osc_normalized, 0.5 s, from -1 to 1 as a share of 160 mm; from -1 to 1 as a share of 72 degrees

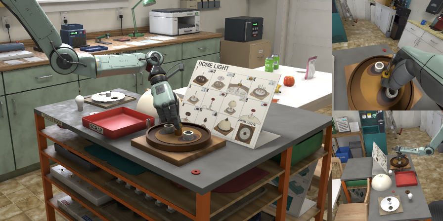R 650 -157 95, 33 -14 -93, -40 -91 0, 22, tips 20 28 149, 20 85 150, 8 52 90, -14 48 80. Base. Camera 147 -1456 606, 32 90 -31, 94 -33 -1

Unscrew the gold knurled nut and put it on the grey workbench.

[-0.001, 0.004, -0.003, -0.004, 0.003, -0.327, 0.69, -0.001, 0.025, 0.000, 0.001, -0.023, 0.000, 0.000, 0.000, 0.000, 0.000, 0.000, 0.000, 0.000, 0.000, 0.000]
